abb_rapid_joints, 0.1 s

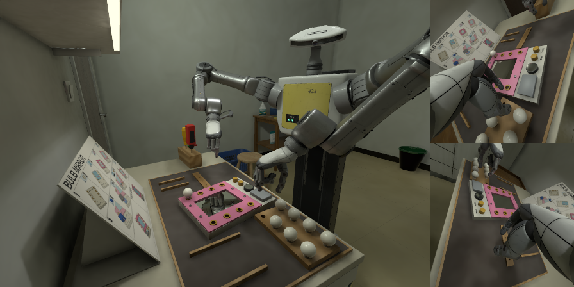R joints 100 86 -115 126 -98 25 -163, 467 -220 120, 0 0 -100, 69 72 0, 17, tips 15 27 135, 16 74 135, 7 47 80, -11 44 71. L joints 111 61 -139 128 4 -17 103, 528 115 101, 1 0 -100, -64 77 -1, 24, tips 14 -23 134, 16 -79 135, 7 -47 80, -11 -44 71. Torso joints 685. Base. Camera 1000 444 426, -59 -75 -29, -77 63 -5
T_ROB_R: MoveAbsJ [99.7,85.6,-114.5,126.2,-97.6,24.7,-163.1], vmax, fine, tool0;
T_ROB_R: g_MoveTo 17.1;
T_ROB_R: Set_thumb [14.7,27.0,134.6];
T_ROB_R: Set_index [16.4,73.6,135.4];
T_ROB_R: Set_middle [6.7,46.9,79.8];
T_ROB_R: Set_ring [-10.7,43.6,71.0];
T_ROB_L: MoveAbsJ [110.8,60.5,-139.1,127.7,3.6,-16.8,102.9], vmax, fine, tool0;
T_ROB_L: g_MoveTo 24.3;
T_ROB_L: Set_thumb [14.0,-22.7,134.3];
T_ROB_L: Set_index [16.0,-79.2,135.4];
T_ROB_L: Set_middle [6.8,-47.1,80.1];
T_ROB_L: Set_ring [-10.9,-43.7,71.3];
Set_torso [685.4];
Set_base [0.0,0.0,0.0];

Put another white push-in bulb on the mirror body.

T_ROB_R: MoveAbsJ [99.7,85.5,-114.6,126.0,-97.5,24.7,-163.3], vmax, fine, tool0;
T_ROB_R: g_MoveTo 17.4;
T_ROB_R: Set_thumb [14.5,26.9,134.6];
T_ROB_R: Set_index [16.2,73.9,135.4];
T_ROB_R: Set_middle [6.6,46.9,79.8];
T_ROB_R: Set_ring [-10.8,43.6,71.1];
T_ROB_L: MoveAbsJ [108.3,64.8,-140.3,129.8,0.6,-16.8,100.5], vmax, fine, tool0;
T_ROB_L: g_MoveTo 23.8;
T_ROB_L: Set_thumb [14.3,-23.4,133.9];
T_ROB_L: Set_index [15.9,-78.7,135.4];
T_ROB_L: Set_middle [6.7,-47.2,80.4];
T_ROB_L: Set_ring [-10.8,-43.7,71.4];
